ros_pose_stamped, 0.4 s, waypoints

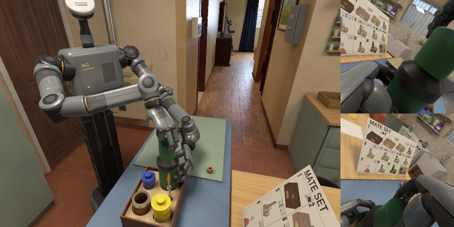R 685 -24 258, 1 0 -100, 96 -27 1, 53, tips 14 12 124, 27 80 125, 6 82 125, -14 43 57. L 685 -16 115, -18 -92 -34, -98 19 0, 70, tips 15 -6 124, 28 -92 125, 6 -91 124, -14 -43 56. Base. Camera 1105 -381 663, -66 59 -46, 68 73 -4
right_pose: {position: {x: 0.6847, y: -0.0241, z: 0.2581}, orientation: {x: 0.797, y: 0.604, z: 0.003, w: 0.002}}
right_gripper: {position: 0.0527}
right_thumb: {thumb_x: 0.0144, thumb_y: 0.0118, thumb_z: 0.1236}
right_index: {index_x: 0.0265, index_y: 0.0797, index_z: 0.1246}
right_middle: {middle_x: 0.0056, middle_y: 0.0823, middle_z: 0.1246}
right_ring: {ring_x: -0.0136, ring_y: 0.0432, ring_z: 0.0566}
left_pose: {position: {x: 0.6849, y: -0.0164, z: 0.1153}, orientation: {x: 0.523, y: -0.631, z: 0.364, w: 0.442}}
left_gripper: {position: 0.0695}
left_thumb: {thumb_x: 0.0155, thumb_y: -0.0057, thumb_z: 0.1237}
left_index: {index_x: 0.0277, index_y: -0.0920, index_z: 0.1245}
left_middle: {middle_x: 0.0056, middle_y: -0.0913, middle_z: 0.1245}
left_ring: {ring_x: -0.0136, ring_y: -0.0429, ring_z: 0.0563}
base: {forward: 0.0000, left: 0.0000, turn_left: 0.000}

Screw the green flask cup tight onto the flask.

right_pose: {position: {x: 0.6845, y: -0.0254, z: 0.2579}, orientation: {x: 0.786, y: 0.618, z: -0.003, w: 0.000}}
right_gripper: {position: 0.0377}
right_thumb: {thumb_x: 0.0244, thumb_y: 0.0528, thumb_z: 0.1116}
right_index: {index_x: 0.0246, index_y: 0.0598, index_z: 0.1206}
right_middle: {middle_x: 0.0056, middle_y: 0.0610, middle_z: 0.1194}
right_ring: {ring_x: -0.0135, ring_y: 0.0433, ring_z: 0.0567}
left_pose: {position: {x: 0.6858, y: -0.0153, z: 0.1162}, orientation: {x: 0.527, y: -0.629, z: 0.367, w: 0.438}}
left_gripper: {position: 0.0566}
left_thumb: {thumb_x: 0.0155, thumb_y: -0.0056, thumb_z: 0.1244}
left_index: {index_x: 0.0277, index_y: -0.0920, index_z: 0.1255}
left_middle: {middle_x: 0.0056, middle_y: -0.0903, middle_z: 0.1245}
left_ring: {ring_x: -0.0136, ring_y: -0.0429, ring_z: 0.0562}
